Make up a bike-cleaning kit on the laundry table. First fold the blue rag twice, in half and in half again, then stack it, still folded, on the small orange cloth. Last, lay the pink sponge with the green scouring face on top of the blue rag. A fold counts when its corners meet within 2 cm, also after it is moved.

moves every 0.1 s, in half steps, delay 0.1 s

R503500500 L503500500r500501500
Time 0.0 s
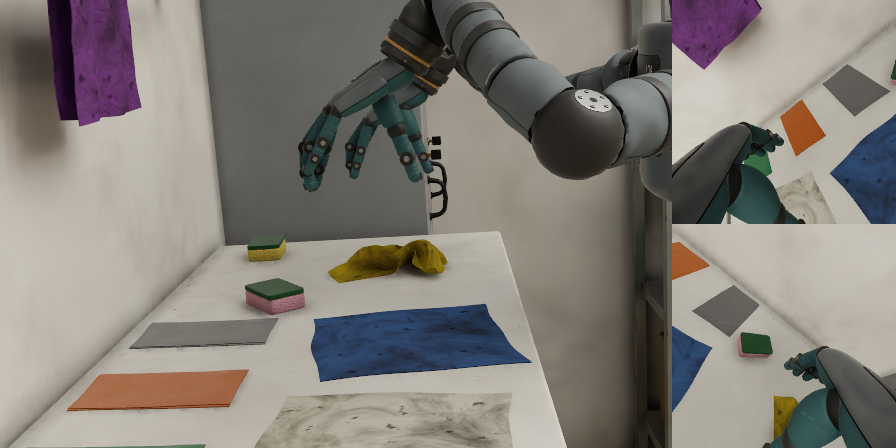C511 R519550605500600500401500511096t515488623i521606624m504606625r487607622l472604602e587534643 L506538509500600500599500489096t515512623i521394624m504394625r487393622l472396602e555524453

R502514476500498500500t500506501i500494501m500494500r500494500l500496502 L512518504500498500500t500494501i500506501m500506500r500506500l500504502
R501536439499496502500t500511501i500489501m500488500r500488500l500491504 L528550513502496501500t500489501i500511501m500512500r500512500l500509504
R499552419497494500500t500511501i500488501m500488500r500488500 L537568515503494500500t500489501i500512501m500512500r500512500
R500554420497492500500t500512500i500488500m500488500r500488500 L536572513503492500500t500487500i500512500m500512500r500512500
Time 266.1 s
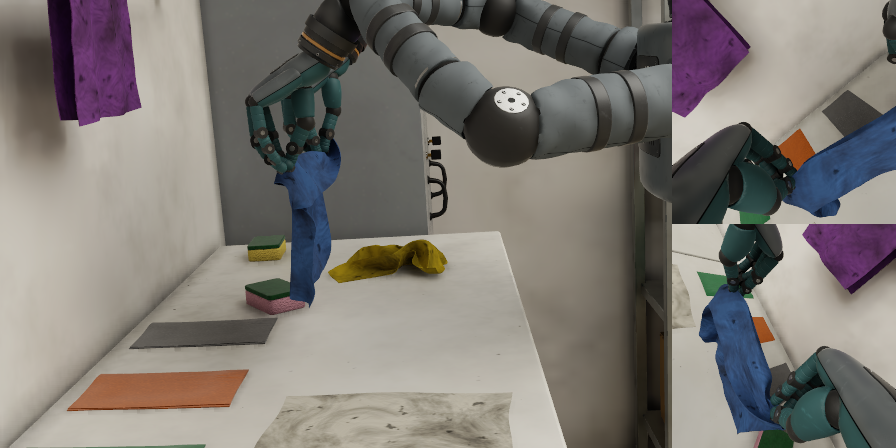C511 R491534571500600500413500451000t515537624i521551626m502550625r488547622l472549609e568491620 L483534525499600500599500483000t516456622i522447626m505457622r488453622l472451609e543523478

hold
hold
hold
hold
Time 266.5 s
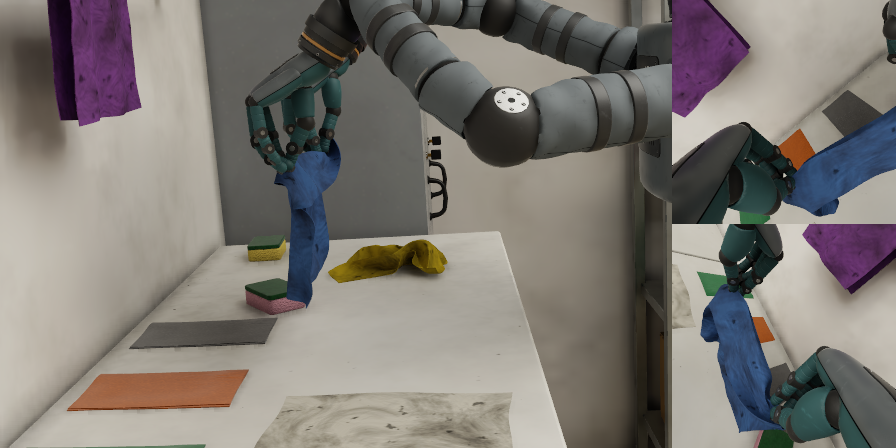C511 R491534571500600500413500451000t515537624i521551626m502550625r488547622l472549609e568491620 L483534525499600500599500483000t516456622i522447626m505457622r488453622l472451609e543523478

hold
hold
hold
hold
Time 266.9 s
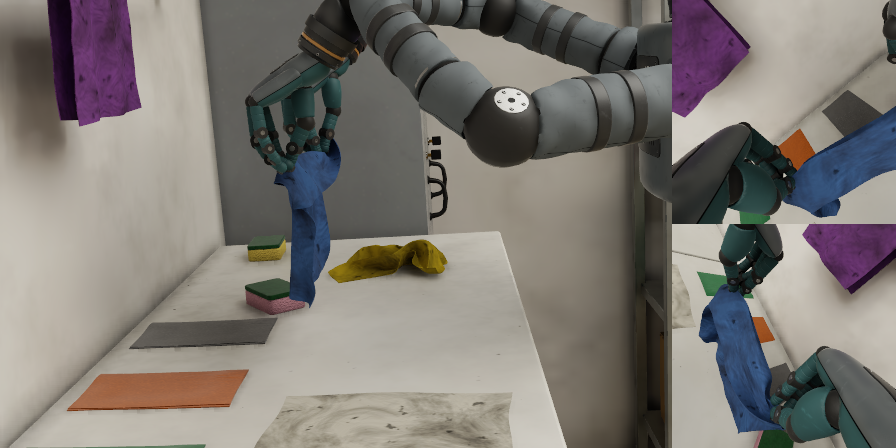C511 R491534571500600500413500451000t515537624i521551626m502550625r488547622l472549609e568491620 L483534525499600500599500483000t516456622i522447626m505457622r488453622l472451609e543523478

hold
hold
hold
hold
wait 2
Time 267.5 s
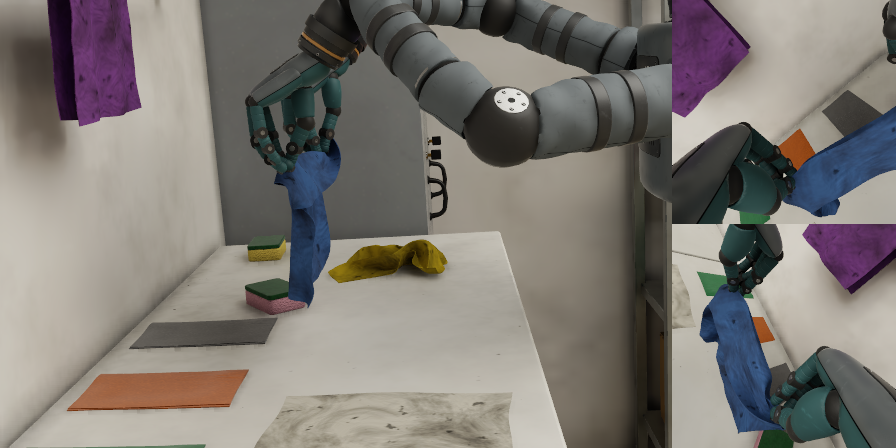C511 R491534571500600500413500451000t515537624i521551626m502550625r488547622l472549609e568491620 L483534525499600500599500483000t516456622i522447626m505457622r488453622l472451609e543523478

R481512479498500499500 L480514476501500498500
R463526460 L463528457
R472538465 L470540460
R495542483 L495542481
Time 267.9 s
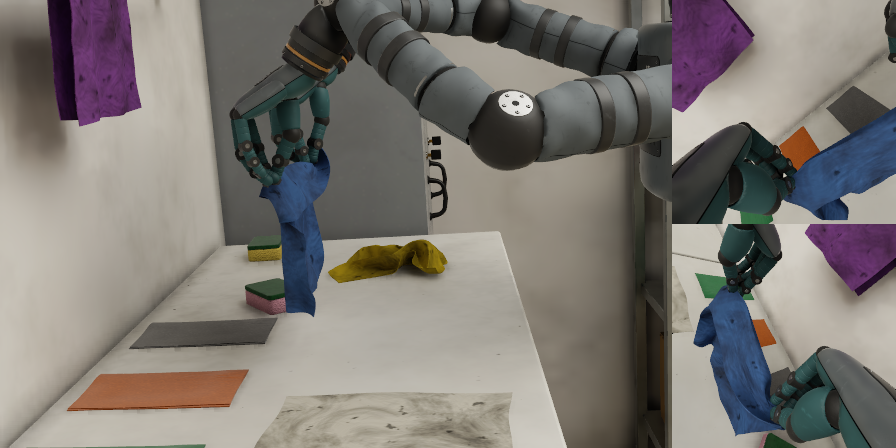C511 R485540565501600500413500451000t515537624i521551626m502550625r488547622l472549609e563494613 L477540519501600500599499483000t516456622i523447626m505457622r488453622l472451609e544526476

R526546500 L524544499
R546548509e515504533 L546548509
R552548512i497473485 L552550512
R549548509 L549548509
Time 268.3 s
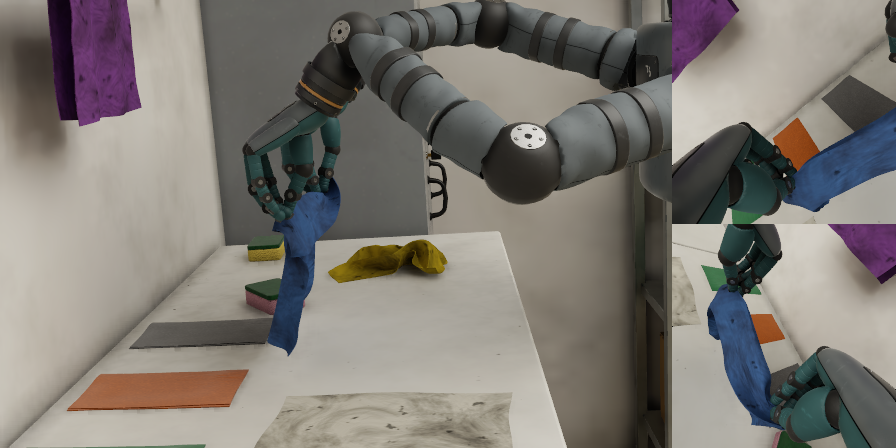C511 R493550565500600500413500451000t515537624i521551626m502550625r488547622l472549609e566495620 L484550519500600500599500483000t516456622i523447626m505457622r488453622l472451609e547534470

R548548508 L548548508
R548546508 L548546508
R551544508 L549544509
R553542507e515504520 L551542508
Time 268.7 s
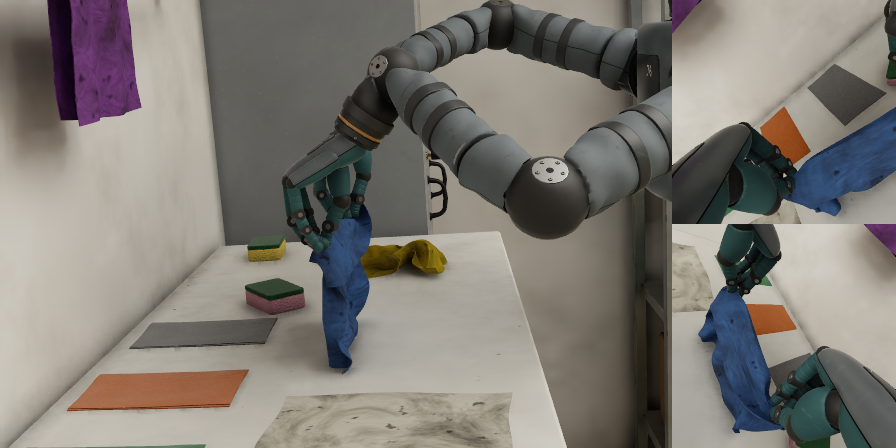C511 R503561567500600500413500451000t515537624i521551626m501551625r488547622l472549609e570497626 L494561521500600500599500483000t516456622i523447626m505457622r488453622l472451609e552542466

R553540507e515502517 L552540506e521522481
R553540504e513508519 L553540504
R554542503e510512516 L553540504
R552538503 L550536505
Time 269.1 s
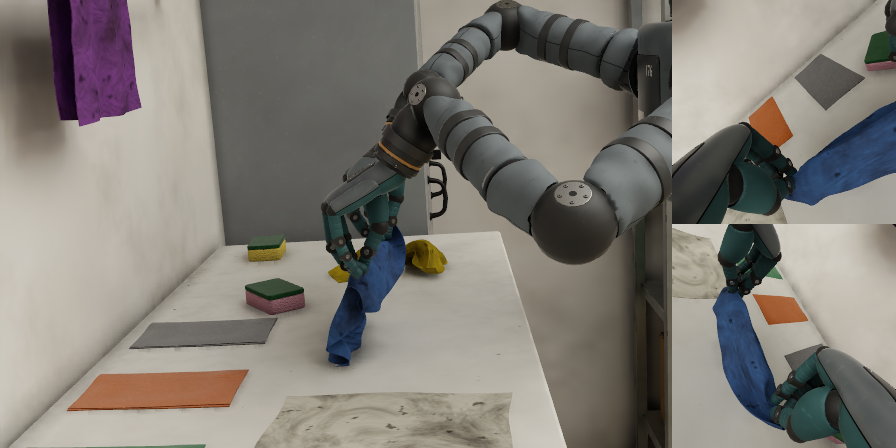C511 R515570568500600500413500451000t515537624i521551626m501551625r488547622l472549609e574498631 L506570522500600500599500483000t516456622i523447626m505457622r488453622l472451609e557548461

R532520502 L533522501
hold
R501500498
hold
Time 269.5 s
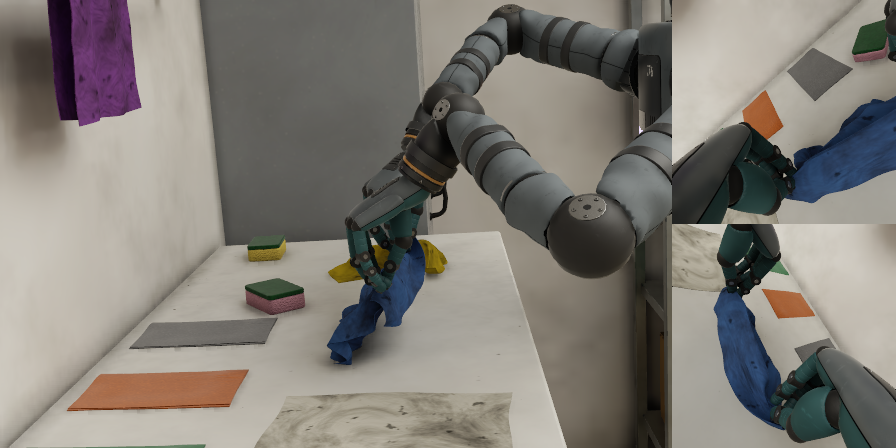C511 R518573569500600500413500451000t515537624i521551626m501551625r488547622l472549609e575499632 L510573522500600500599500483000t516456622i523447626m505457622r488453622l472451609e559550460

hold
hold
hold
R504498501 L503496500
